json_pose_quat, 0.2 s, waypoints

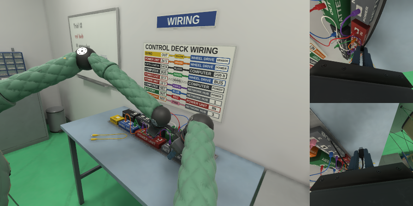R 726 -371 145, -8 49 -87, -99 -16 0, 16. L 795 -174 133, 34 54 -77, -88 -11 -46, 9. Base. Camera 299 -764 587, 59 73 -34, 78 -62 4
{"right": {"position": [0.726, -0.371, 0.145], "rotation": [0.167, -0.734, 0.627, 0.198], "gripper": 0.016}, "left": {"position": [0.795, -0.174, 0.133], "rotation": [0.338, -0.744, 0.575, 0.036], "gripper": 0.009}, "base": [0.000, 0.000, 0.000]}

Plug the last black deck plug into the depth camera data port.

{"right": {"position": [0.809, -0.199, 0.151], "rotation": [0.170, -0.734, 0.627, 0.198], "gripper": 0.000}, "left": {"position": [0.840, -0.018, 0.168], "rotation": [0.285, -0.882, 0.325, -0.185], "gripper": 0.000}}
